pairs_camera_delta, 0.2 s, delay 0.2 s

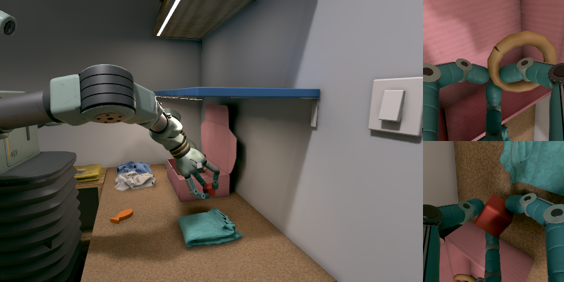R -8 152 838, 52 78 34, -85 47 23, 30, tips 0 -21 144, 22 11 146, -21 11 146. L -55 128 1056, 44 86 26, 71 -51 49, 12, tips 0 16 132, 12 -7 131, -11 -6 132. Base. Camera 385, 1 -99 -17

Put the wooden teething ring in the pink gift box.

R: position x=+0 y=+0 z=+0 rotation rx=+0.1 ry=+0.0 rz=+0.0 grip=-15 thumb thumb_x=+0 thumb_y=+4 thumb_z=-2 index index_x=-13 index_y=-2 index_z=-5 middle middle_x=+13 middle_y=-2 middle_z=-5 | L: position x=+15 y=+41 z=+12 rotation rx=-2.0 ry=+2.4 rz=+16.4 grip=-12 thumb thumb_x=+0 thumb_y=-4 thumb_z=-3 index index_x=+0 index_y=+3 index_z=-1 middle middle_x=+1 middle_y=+3 middle_z=-1 | base forward=+0 left=+0 turn_left=+0.0
